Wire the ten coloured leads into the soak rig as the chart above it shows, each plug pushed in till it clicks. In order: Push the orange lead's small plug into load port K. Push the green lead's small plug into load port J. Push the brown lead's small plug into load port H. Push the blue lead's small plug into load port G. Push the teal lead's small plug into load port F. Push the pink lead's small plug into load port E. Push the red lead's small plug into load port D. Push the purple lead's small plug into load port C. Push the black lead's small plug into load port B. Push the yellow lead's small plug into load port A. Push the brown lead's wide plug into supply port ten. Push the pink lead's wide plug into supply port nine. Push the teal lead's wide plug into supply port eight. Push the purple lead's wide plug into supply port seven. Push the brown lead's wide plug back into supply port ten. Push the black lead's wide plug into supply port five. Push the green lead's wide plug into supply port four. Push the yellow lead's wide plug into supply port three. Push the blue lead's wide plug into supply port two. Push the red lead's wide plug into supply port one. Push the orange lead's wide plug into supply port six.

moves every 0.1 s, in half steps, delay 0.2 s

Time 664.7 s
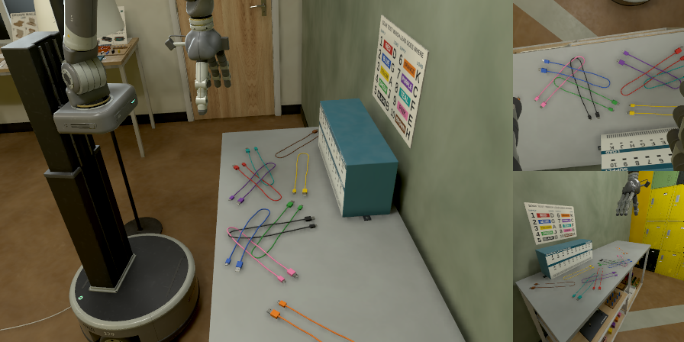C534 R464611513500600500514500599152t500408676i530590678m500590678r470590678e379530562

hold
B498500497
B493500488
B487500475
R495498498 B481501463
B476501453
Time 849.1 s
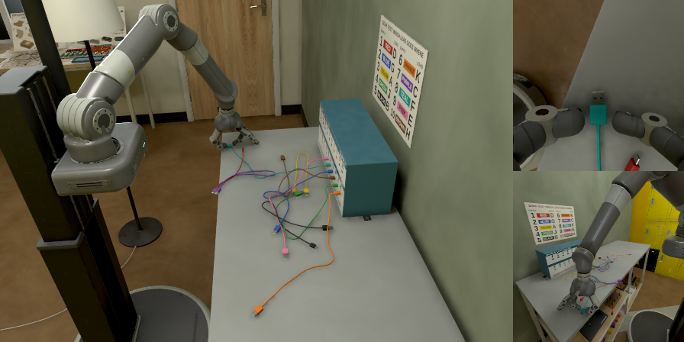C534 R461722632496599517592497538025t500475658i530613666m500523661r470616664e422576575

R500482500t500505500i500505496m500495500r500503497
R507476492500504502500r500500501
R514476481500510502500t500505500m500495500
R528476461504520501500t500499499m500499499
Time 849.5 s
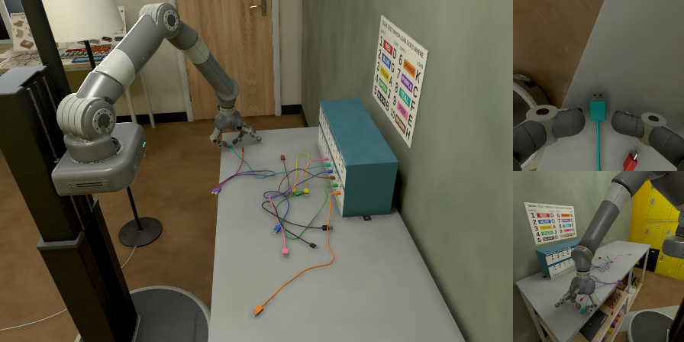C534 R461720632495598517592498538021t500476658i530624658m500521661r470625656e423575574

R541478444507528503500t500501499i500499501m500496498r500497503
R549488434509530502500t500502500i500500499m500499500r500499501
R548500437509530502500t500501499i500499500m500497499r500499501
R538508447506526501500t500503499i500498502m500494498r500497502
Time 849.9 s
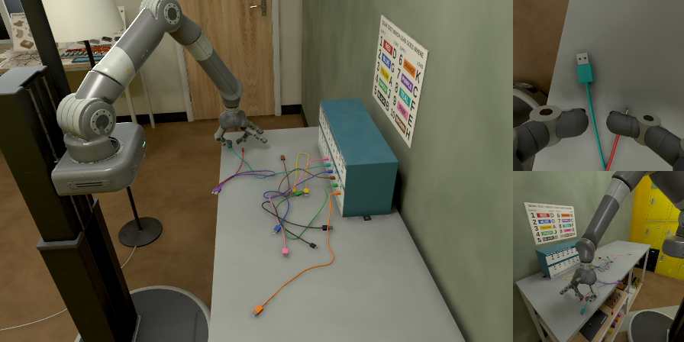C534 R469715622497598521598498522015t500479657i530624658m500517659r470624657e426569568

R529508463504520501500t500501500i500503497m500499500r500501499
R516504480502512500500m500502501
R505502493i500505496
hold
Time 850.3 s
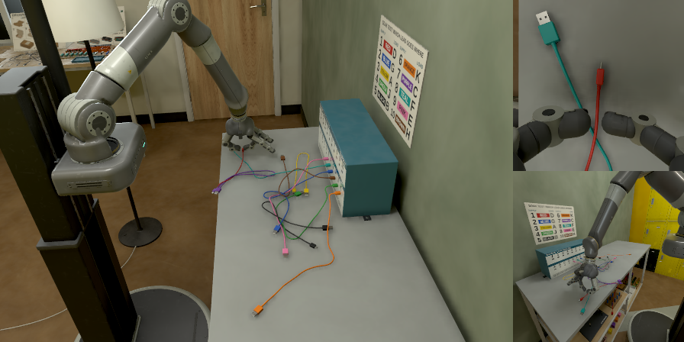C534 R477716612501597526600498504009t500481657i530621661m500514659r470623658e435566559

hold
R501504512498500500500t500497500m500504500
R500508527496500501500
R499510535496500499500
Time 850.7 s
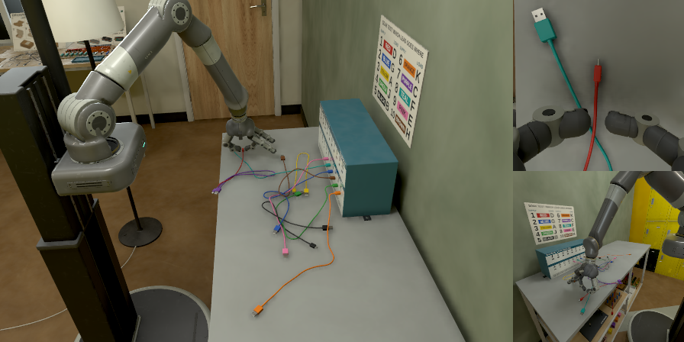C534 R477716612501597526600498503012t500481658i530624657m500516660r470625657e435566559

R501510533496502499500
R502510530496502499500
R502510528495502497500
R500514518
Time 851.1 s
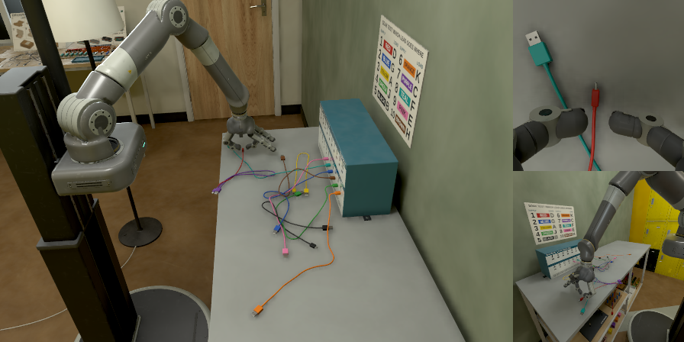C534 R477718619501597522600498502019t500478658i530625657m500520660r470625657e431570566

R499520506
R504516499500500500500
R506508499
R508502500
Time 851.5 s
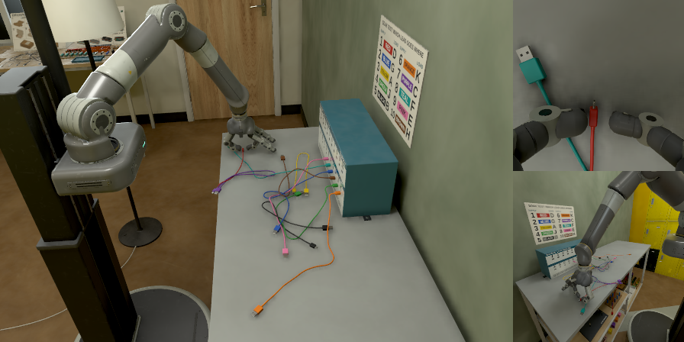C534 R477722622502598520600497502019t500478658i530625657m500520660r470625657e429575571

R510498500
R512496499
R512494499
R510494500
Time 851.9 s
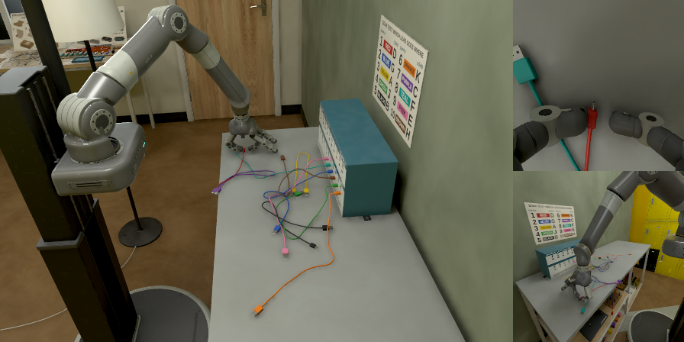C534 R479722622502598520600497502019t500478658i530625657m500520660r470625657e430576571

R508494498
R505488493
R501482485502500500500t500503500m500497500
R495482468506500501500t500503499i500499501m500498499r500499501e514470470
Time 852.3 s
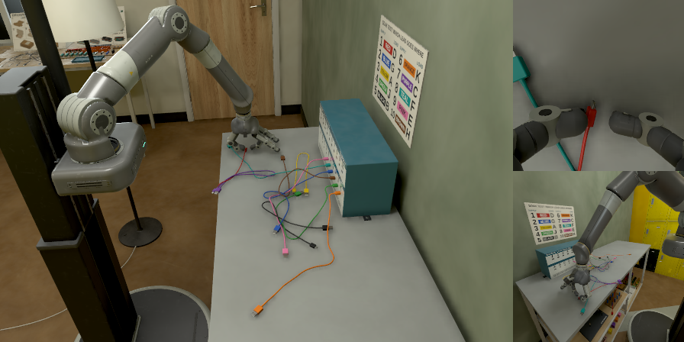C534 R481721622502598520600497502019t500478658i530625657m500520660r470625657e431576570

R490486453511500502500t500503500i500499500m500497500r500499500
R492492455i500499501m500498500r500499501
R495494466t500503499i500495504m500495498r500495504
R495498485t500499500i500501499m500499500r500501500
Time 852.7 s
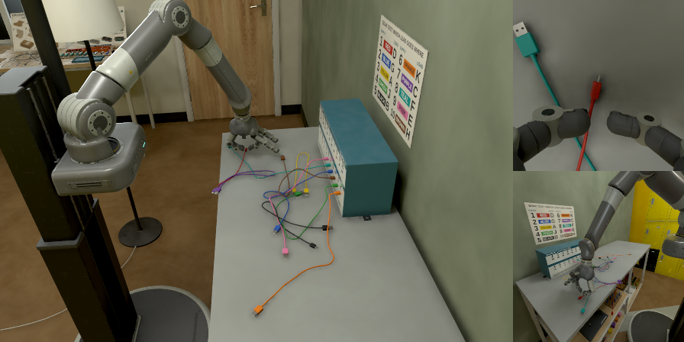C534 R480718614502597525600498501014t500480657i530623658m500518659r470623658e434570563

Rt500500501m500501501
hold
hold
Rr500501499
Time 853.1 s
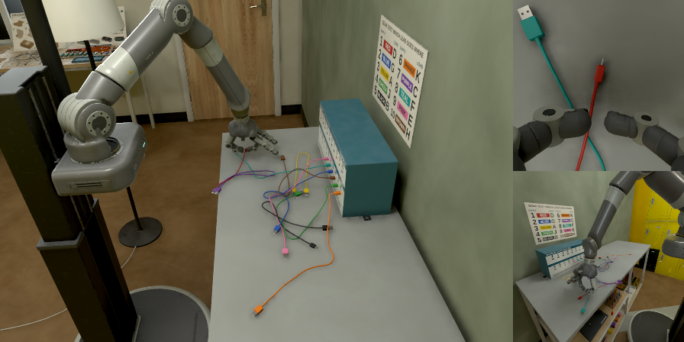C534 R479717611502597526600498502012t500481658i530624658m500516660r470624658e436567560

hold
hold
R500504508500510500500
R498508519500520500500
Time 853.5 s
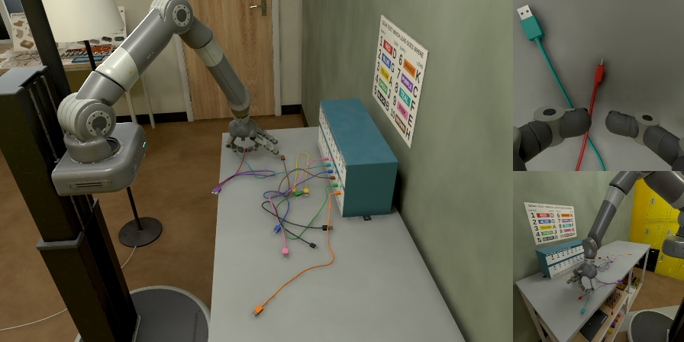C534 R479717611502597525600498502012t500481658i530625657m500517660r470625657e436568560

R495510524500524500500
R496510521500522498500
R499514513500514498500
R500518508
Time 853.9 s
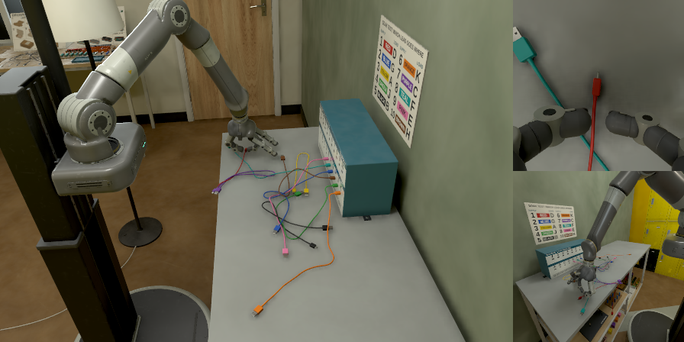C534 R479719615505597525599498487012t500481658i530625657m500517660r470625657e433569564

R501516504
R500510502
R500506500
R500502500
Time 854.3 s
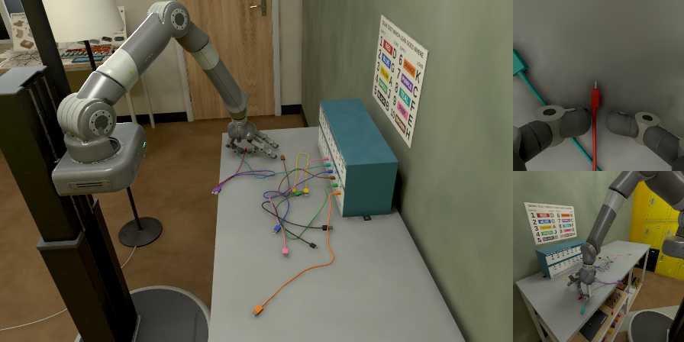C534 R479723617507597524599498483012t500481658i530625657m500517660r470625657e432572567

hold
Rt500505500m500495500
hold
Rt500505500m500495500
Rt500504500m500495500
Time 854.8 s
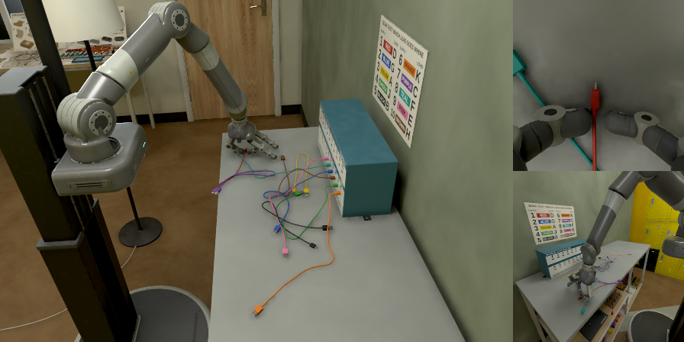C534 R479723617507597525599497483008t500483658i530625657m500515660r470625657e432573567

Rt500504500m500495500
Rt500504500m500495500
R500496500t500504500m500495500
R500490500t500505499m500494499
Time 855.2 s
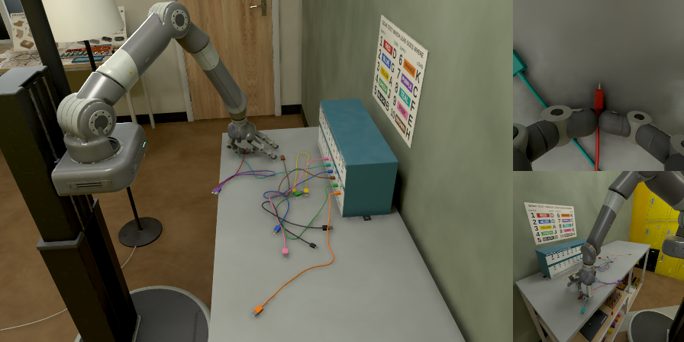C534 R479723617507597525599497483000t500488658i530625657m500510661r470625657e432573567

R500484500t500501499m500498499
R500480500t500507495i500497503m500489493r500497503
R500482500t500512491i500493506m500480486r500493506
Rt500516488i500493506m500474481r500493506
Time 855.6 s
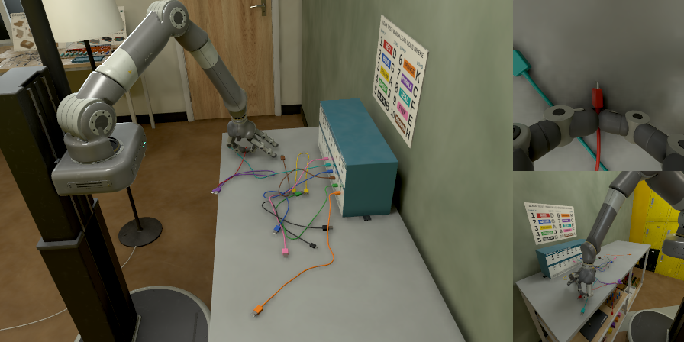C534 R479721617507597525599498483000t500488659i530625657m500509662r470625657e431572567

Rt500516489i500492506r500492506
Ri500492506m500475482r500492506
Ri500492506r500492506
Ri500492505r500492505
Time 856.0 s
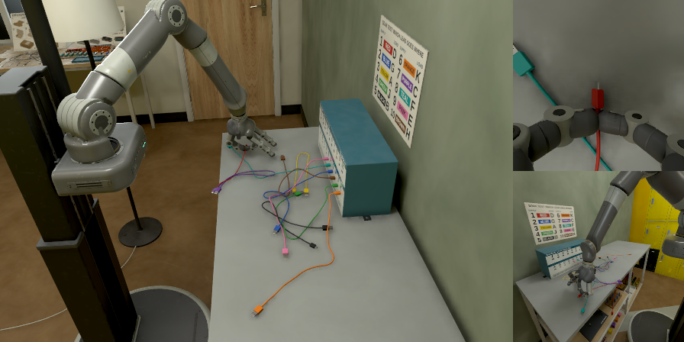C534 R479719617507597525599498483000t500489659i530616664m500508661r470616664e430570566

R502496500t500515490i500492505m500477484r500492505
R506480501500506500500t500513492i500492505m500480487r500492505
R513462501500512500500t500511493i500492505m500482489r500492505
R521446504502518500500t500510494i500492504m500484490
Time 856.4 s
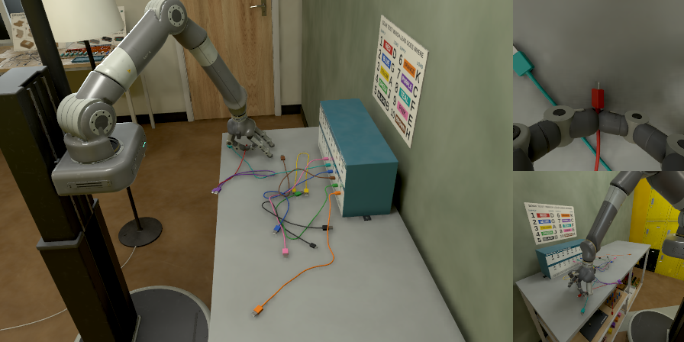C534 R479718617507597524598498482000t500489659i530606671m500508661r470606671e430570566

R528436504502522500500t500509494i500495502m500485491
R535428503500526502500i500497501m500486491
R540424504500528502500t500507495i500496501m500488493
R542424505502528500500
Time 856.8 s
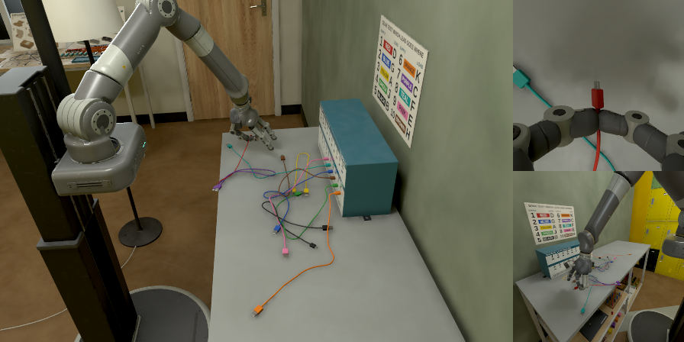C534 R484706618510596524595498468000t500489659i530597675m500508661r470600675e424564566

R546426504502528498500i500498501
R550426506502530498500
R552430505502530498500e474498512
R557436506502532498500e481506514
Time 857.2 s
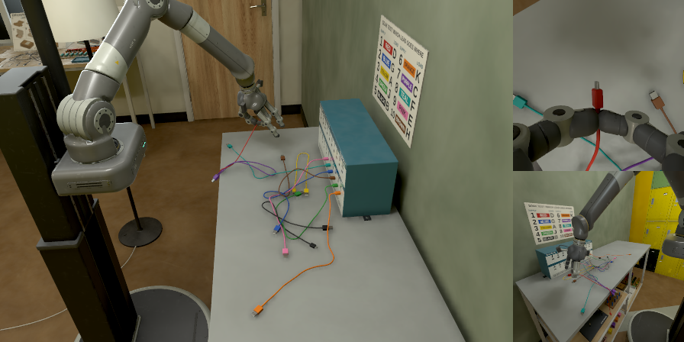C534 R495689618516596523585498447000t500489659i530594676m500508661r470599675e417559566

R559442508502534498500e489512517
R561450507502534498500e496522519
R561460509503534497500e503530522
R562478511503534495500
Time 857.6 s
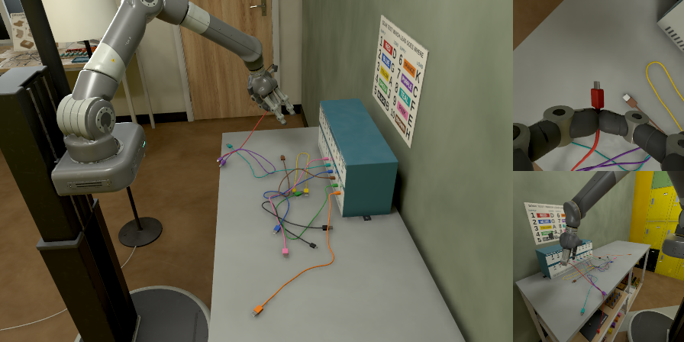C534 R507674620523595520569498427000t500489659i530594676m500508661r470599675e413560569

R561492516501534496500
R559514516500534498500
R556536514502534498500
R543562511502526498500
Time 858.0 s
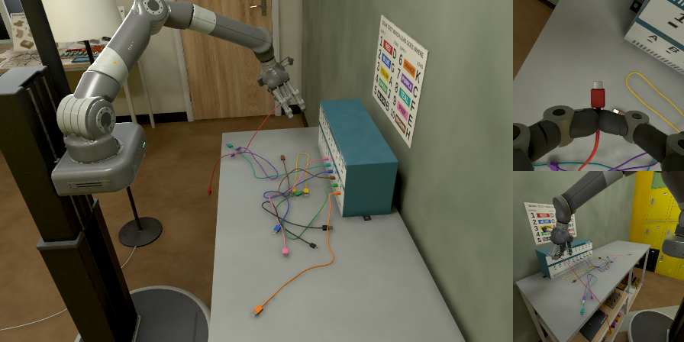C534 R521670623529595514547498412000t500489659i530594676m500508661r470599675e416569575

R527578511500518500500
R512586508500512502500
R505588505500506502500
R501588504500504502500
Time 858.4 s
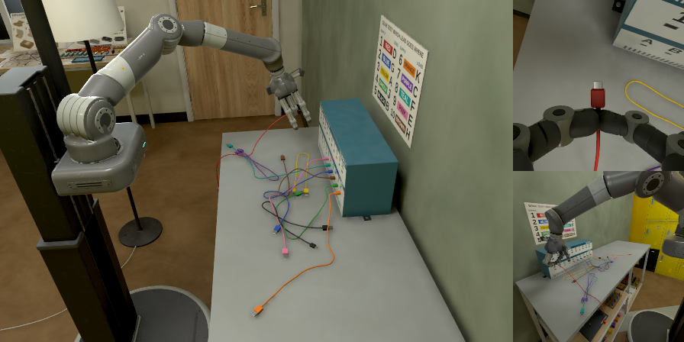C534 R529685625530595507529498404000t500489659i530594676m500508661r470599675e423586580

R500588502498504502500
R500584502498502502500
R498576502500502502500
R498564500500502502500
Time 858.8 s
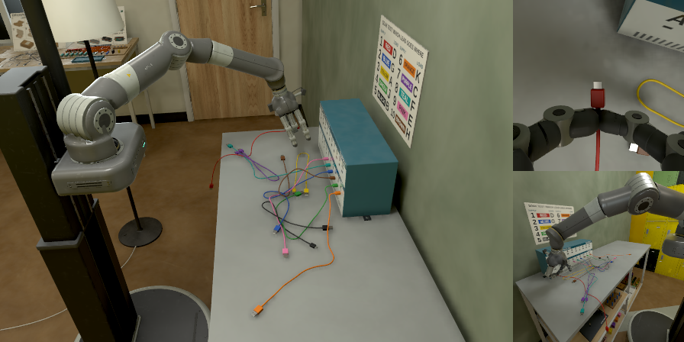C534 R530705626528596505526497403000t500489659i530594676m500508661r470599675e428600581

R498554500501500504500
R498542500
R500530500498500502500
R500518498r500499500
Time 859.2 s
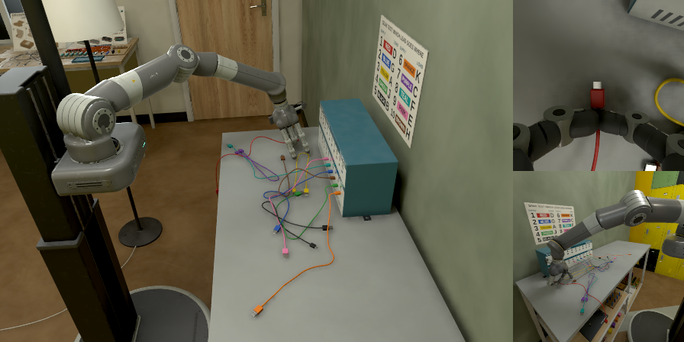C534 R529719626526597505525498403000t500489659i530594676m500508661r470600675e432611580

hold
Rr500497501
Rr500495502
Rr500494503
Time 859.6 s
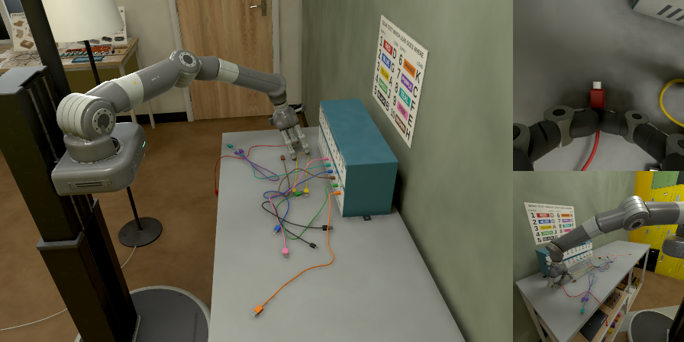C534 R529720627525597501525495403000t500489659i530594676m500508661r470602673e433615580

Rr500493503
R500510498
hold
hold
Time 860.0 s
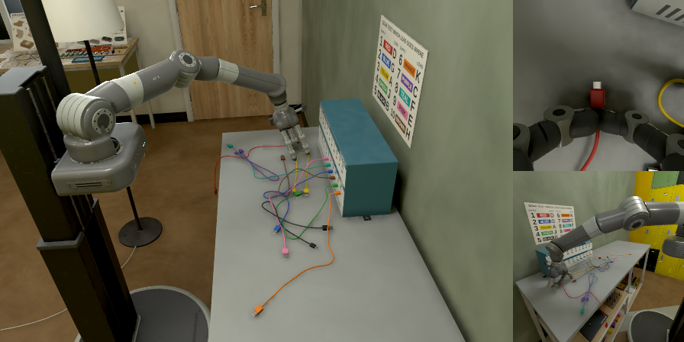C534 R529720626526597501525494403000t500489659i530594676m500508661r470600673e433616580

hold
hold
hold
hold
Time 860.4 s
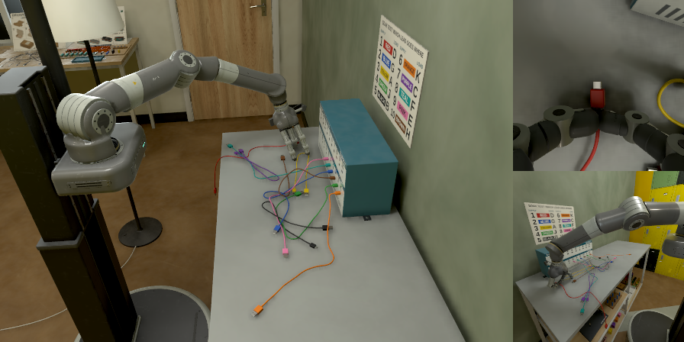C534 R529720626526597501525494403000t500489659i530594676m500508661r470600673e433616580

hold
hold
hold
hold
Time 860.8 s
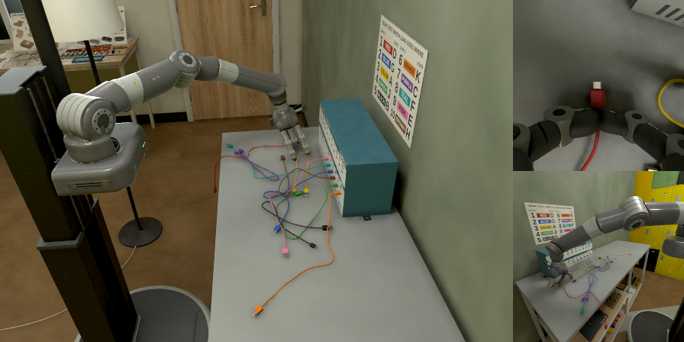C534 R529720626526597501525494403000t500489659i530594676m500508661r470600673e433616580

hold
hold
hold
hold
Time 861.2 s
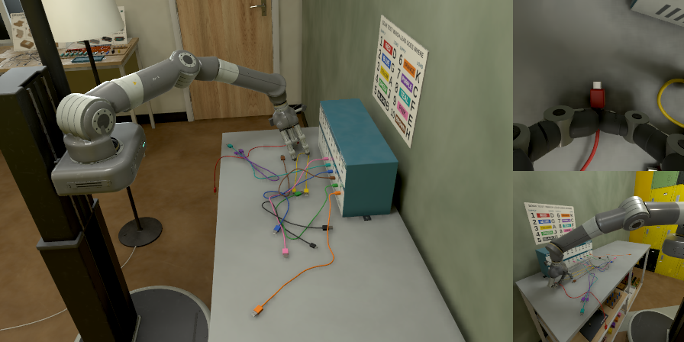C534 R529720626526597501525494403000t500489659i530594676m500508661r470600673e433616580

R500486498514504497500
R501460496521506491500t500511493i500503498m500483489r500497502
R498436490526508486500t500516489m500476482e460404513
R497420484527510482500t500513492i500501500m500480487r500499501e456390503
R495420478526512480500t500509494i500497502m500485491r500496502
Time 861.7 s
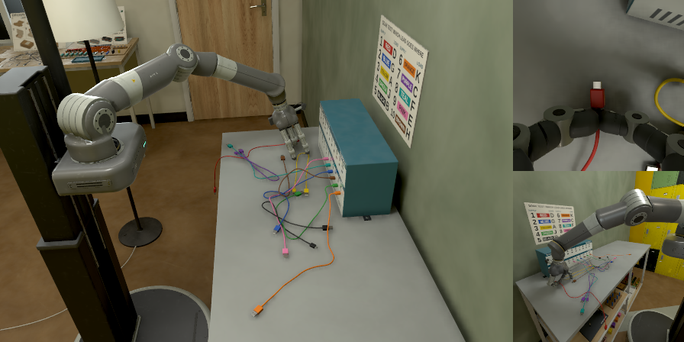C534 R530717626529596507523500403000t500489659i530595676m500508661r470597675e430608581

R496424474526512480500t500508495m500487492
R498432474524514478500i500498501r500498501
R498440474521514481500
R497456476515512484500m500486491
